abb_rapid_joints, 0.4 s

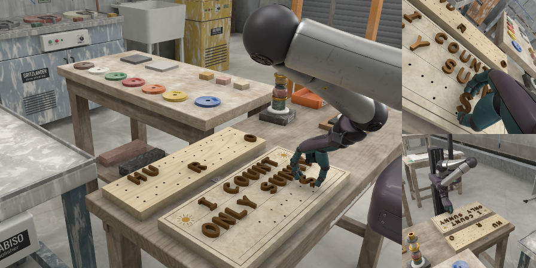R joints -28 75 -56 134 140 74 -126, 395 -94 65, 0 0 -100, 100 8 0, 38, tips 15 19 124, 24 72 125, 6 72 125, -10 42 56, -22 42 51. Torso joints 766. Base. Camera -52 713 601, 66 -62 -43, -68 -73 1
MoveAbsJ [-27.8,75.4,-55.8,133.9,139.8,74.1,-126.5], vmax, fine, tool0;
g_MoveTo 38.5;
Set_thumb [15.2,18.7,124.3];
Set_index [23.5,72.3,125.1];
Set_middle [6.0,72.1,125.4];
Set_ring [-10.4,41.8,56.1];
Set_little [-21.9,41.9,51.0];
Set_torso [766.2];
Set_base [0.0,0.0,0.0];

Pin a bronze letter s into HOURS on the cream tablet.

MoveAbsJ [-27.5,76.6,-54.1,133.6,142.1,73.6,-126.7], vmax, fine, tool0;
g_MoveTo 23.5;
Set_thumb [16.3,30.6,122.3];
Set_index [22.8,66.4,124.1];
Set_middle [6.0,67.1,123.3];
Set_ring [-10.6,42.1,56.0];
Set_little [-21.1,41.0,51.6];
Set_base [-0.1,0.0,0.0];
